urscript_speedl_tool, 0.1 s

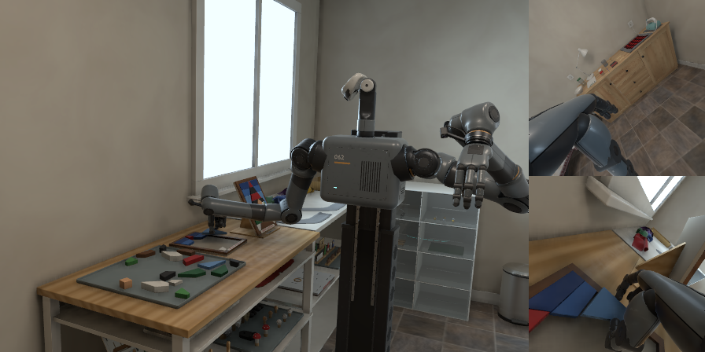R -206 566 1958, 0 100 0, 30 0 95, 17, tips 17 23 108, 26 69 109, 6 44 65, -13 42 58. L 496 206 1077, 0 100 0, 47 0 88, 96, tips 17 13 122, 29 -106 123, 6 -107 125, -18 -107 121. Base. Camera 603, 0 15 99, 100 -3 0

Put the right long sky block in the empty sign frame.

speedl(in_tool([-0.008, 0.003, 0.018, 0.00, 0.00, -0.05]), a=5) # right
rq_move(250) # right
set_thumb([0.000, 0.000, 0.000]) # right
set_index([0.000, 0.000, 0.000]) # right
set_middle([0.000, 0.000, 0.000]) # right
set_ring([0.000, 0.000, 0.000]) # right
speedl(in_tool([0.000, 0.000, 0.000, 0.00, 0.00, 0.00]), a=5) # left
rq_move(0) # left
set_thumb([0.000, 0.000, 0.000]) # left
set_index([0.000, 0.000, 0.000]) # left
set_middle([0.000, 0.000, 0.000]) # left
set_ring([0.000, 0.000, 0.000]) # left
set_base([0.000, 0.000, 0.00])
